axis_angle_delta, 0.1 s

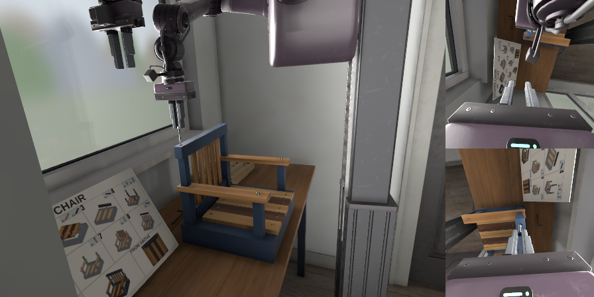R 410 47 403, 0 0 -100, 99 -14 0, 8. L 456 191 579, 0 0 -100, -100 8 0, 22. Base. Camera 57 740 546, 29 -91 -29, -96 -28 -7

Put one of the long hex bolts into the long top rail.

right position: 0.0 -0.2 -0.4; gripper: 0.0
left position: 0.0 0.0 0.0
base: 0.0 0.0 0.0
